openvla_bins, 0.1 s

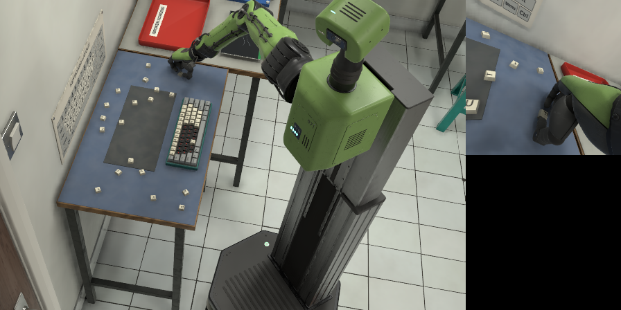R -196 -303 2133, -10 61 79, -78 -53 32, 13, tips 17 27 106, 18 67 108, 6 43 74, -10 41 66. Base. Camera 1517, 10 -61 -79

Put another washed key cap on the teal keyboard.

128 128 128 129 128 128 31 128 128 128 128 127 128 128 128 128 128 128 128 128 128 128
